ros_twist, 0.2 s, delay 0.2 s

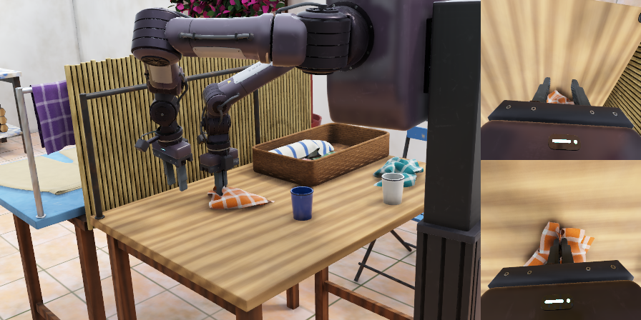R 591 -48 22, 0 0 -100, -13 -99 0, 3. L 564 150 112, 7 -15 -99, 99 -13 9, 42. Camera -448 1068 583, 62 -72 -29, -77 -64 -5

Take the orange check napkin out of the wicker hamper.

right_twist: {linear: {x: 0.001, y: -0.001, z: 0.003}, angular: {x: 0.00, y: 0.01, z: 0.00}}
right_gripper: {position: 0.014}
left_twist: {linear: {x: 0.000, y: 0.000, z: 0.000}, angular: {x: 0.00, y: 0.00, z: 0.00}}
left_gripper: {position: 0.042}
